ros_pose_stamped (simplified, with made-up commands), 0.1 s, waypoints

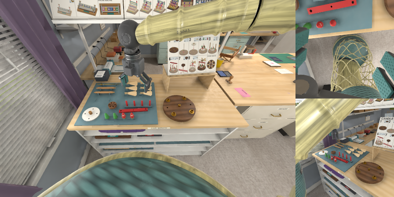R 481 241 322, 0 0 -100, 0 -100 0, 112. Camera 125 30 660, 64 26 -72, 38 -93 0
pose: {position: {x: 0.4813, y: 0.2409, z: 0.3217}, orientation: {x: -1.000, y: 0.000, z: 0.000, w: 0.000}}
gripper: {position: 0.1119}

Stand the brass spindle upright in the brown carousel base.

idle: true
